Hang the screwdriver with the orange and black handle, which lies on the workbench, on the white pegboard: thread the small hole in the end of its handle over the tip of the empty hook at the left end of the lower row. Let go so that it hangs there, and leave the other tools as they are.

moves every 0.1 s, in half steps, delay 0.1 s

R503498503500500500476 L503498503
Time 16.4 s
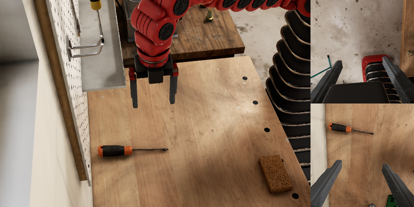C547 R503686418500600500599500515080e539624450 L734691361500600500401500485080e744629409

R510510502496496501500
R523528501490488501500e509542530 Le497498494
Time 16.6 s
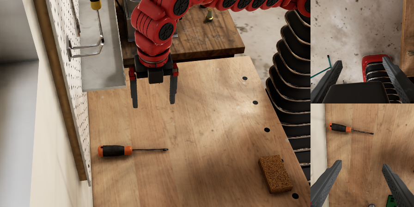C547 R503686418500600500599500515079e539624450 L734691361500600500401500485080e744629409

R540556495480476500500e518568554 Le497500494
R555584491472464496500e527590569 Le497500494
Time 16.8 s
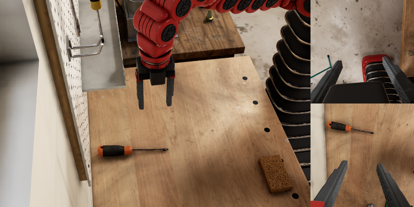C547 R504689418500600498598501518056e540626452 L734691361500600500401500485080e744629409

R560590487468458495500e529596566 L501498504e502500496
R551586487470456495500 Le499500499
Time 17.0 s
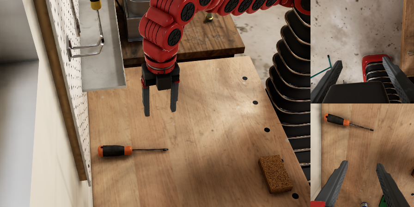C547 R508696417501600492596501527056e541632456 L734691361500600500401500485080e743629409

R537570487475458497500e519584529
R530568491480458497500e517592506
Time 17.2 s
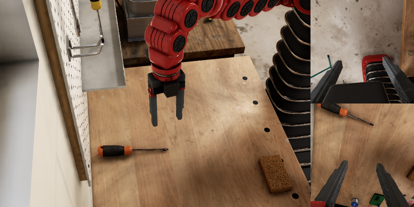C547 R512702416504599484593503538056e543639461 L734691361500600500401500485080e744629409

R517572495483454502500e526612484 L501498501
R506582503488446511500e535618464
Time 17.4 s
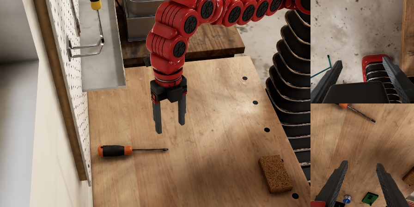C547 R514708415506598480588504548056e545646463 L734691361500600500401500485080e744629409

R488590508494438522500e547614447
R470592518502432537500e563610424
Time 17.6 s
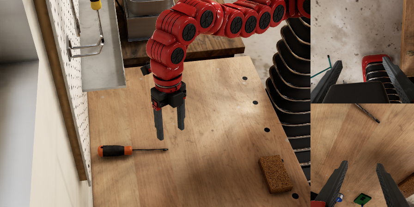C547 R514714415507597477580509559056e547654461 L734691361500600500401500485080e743629409

R454588527509432550500e577602410 L503498503
R438580537517436561500e590596403
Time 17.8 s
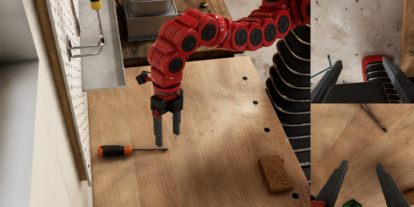C547 R511721416501597477567516573056e550663456 L734691361500600500401500485080e743629409

R428574546524442568500e591596407
R418568553531446573500
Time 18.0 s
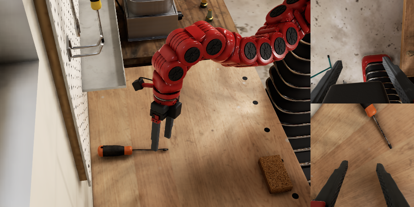C547 R506727418490597479550523583056e556671450 L734691361500600500401500485080e744629409

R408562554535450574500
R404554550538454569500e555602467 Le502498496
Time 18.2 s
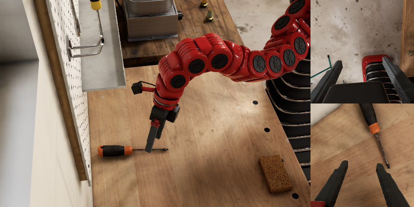C547 R500733421475595483533525591056e563678444 L734691361500600500401500485080e743629409

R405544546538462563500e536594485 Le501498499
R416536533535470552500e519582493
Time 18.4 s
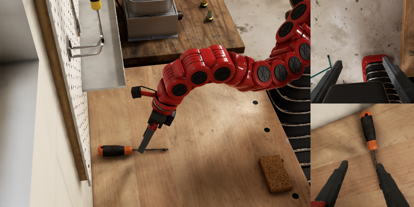C547 R493738425461591488518521596056e567684441 L734691361500600500401500485080e743629409

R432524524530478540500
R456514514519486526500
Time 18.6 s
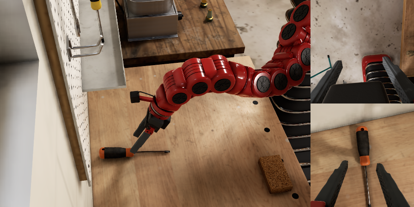C547 R487741428450586493508513599056e568691441 L734691361500600500401500485080e743629409

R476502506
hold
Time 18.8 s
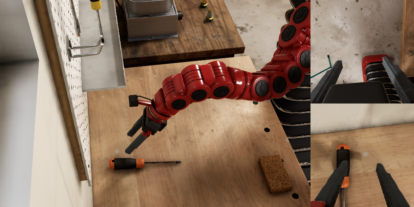C547 R483743430445583496504507600056e569695442 L734691361500600500401500485080e743630409

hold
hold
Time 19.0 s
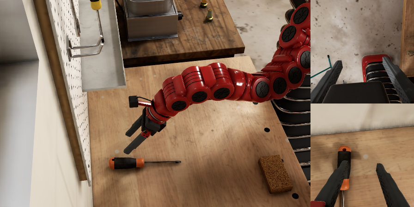C547 R483742429443582496503507600056e569696442 L734691361500600500401500485080e743630409

R500496500
R504498496500498503500
R516498476504494507500
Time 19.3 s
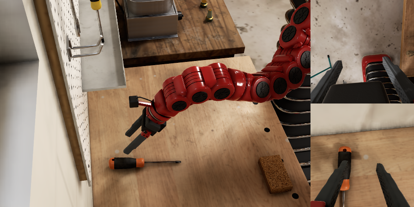C547 R482742429443582496503507600056e569696441 L735691361500600500401500485080e743630409

R528504457507490513500
R527518441511486517500
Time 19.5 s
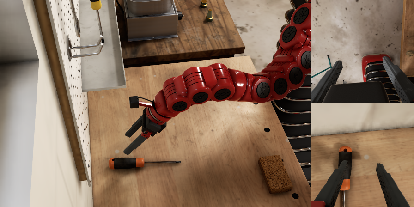C547 R483742428442582496502506600056e570696441 L734691361500600500401500485080e743630409

R516532441511486517500
R493540457
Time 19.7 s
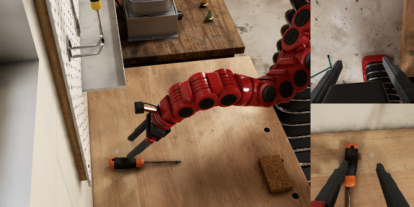C547 R485743424440580496498504600056e574698438 L734691361500600500401500485080e743630409

R476542478
R469538494
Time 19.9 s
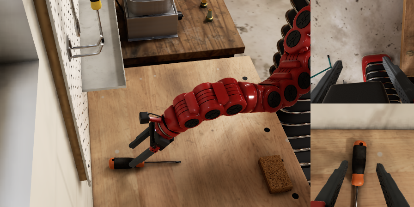C547 R486747419436577496495501600056e576701437 L734691361500600500401500485080e743630409

R473528501
R486518502
